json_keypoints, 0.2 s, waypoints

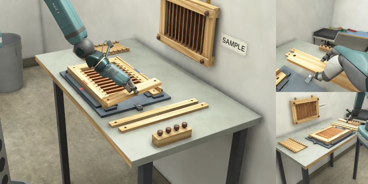R -21 -664 92, 40 -44 -81, -74 -67 0, 26, tips 15 18 124, 15 73 125, 6 45 62. Base. Camera -1325 -837 763, 88 10 -46, 12 -99 1
{"arm": {"points": [-68.7, -611.1, 188.8, -4.1, -648.2, 91.9, -38.3, -678.9, 91.8], "thumb": [15.0, 17.6, 124.3], "index": [14.9, 72.7, 125.2], "middle": [6.4, 44.6, 62.4]}, "base": [0.0, 0.0, 0.000]}

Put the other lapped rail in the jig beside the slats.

{"arm": {"points": [-68.5, -610.0, 189.0, -10.2, -652.5, 91.8, -33.0, -672.8, 91.8], "thumb": [15.9, 27.6, 122.6], "index": [16.1, 61.8, 123.2], "middle": [6.4, 44.6, 62.3]}, "base": [35.6, 1.2, 0.077]}
